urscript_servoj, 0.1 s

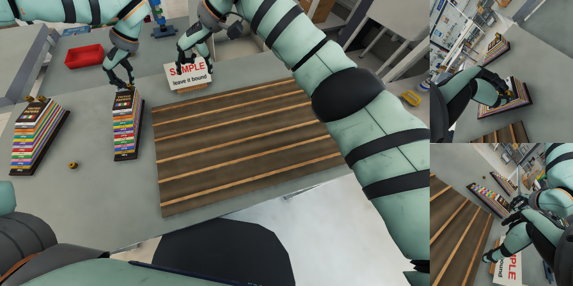R joints 98 11 -39 54 -125 103 107, 545 132 152, 0 0 -100, -16 99 0, 50, tips 13 -3 104, 12 82 105, 5 36 62. L joints 122 62 -120 81 -118 127 -68, 536 357 98, 0 0 -100, 58 -81 0, 10, tips 13 -28 104, 20 -50 105, 6 -50 105. Torso joints 176. Base. Head 9 49. Camera 179 13 423, 48 10 -87, 15 -99 -3
servoj([1.7071, 0.1900, -0.6821, 0.9429, -2.1736, 1.7921, 1.8737]) # right
rq_move(98) # right
set_thumb([0.013, -0.003, 0.104]) # right
set_index([0.012, 0.082, 0.105]) # right
set_middle([0.005, 0.036, 0.062]) # right
servoj([2.1208, 1.0760, -2.1015, 1.4126, -2.0597, 2.2170, -1.1936]) # left
rq_move(225) # left
set_thumb([0.013, -0.028, 0.104]) # left
set_index([0.020, -0.050, 0.105]) # left
set_middle([0.006, -0.050, 0.105]) # left
set_torso([0.176])
set_base([0.000, 0.000, 0.0000])
set_head([0.1509, 0.8494])

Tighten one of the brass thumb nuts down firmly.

servoj([1.7099, 0.1867, -0.6826, 0.9324, -2.1723, 1.7913, 1.8683]) # right
set_thumb([0.012, -0.003, 0.104]) # right
set_index([0.012, 0.081, 0.105]) # right
set_middle([0.005, 0.037, 0.062]) # right
servoj([2.1034, 1.0725, -2.0958, 1.4059, -2.0580, 2.2025, -1.1857]) # left
rq_move(255) # left
set_thumb([0.014, -0.033, 0.103]) # left
set_index([0.019, -0.048, 0.105]) # left
set_middle([0.006, -0.048, 0.105]) # left
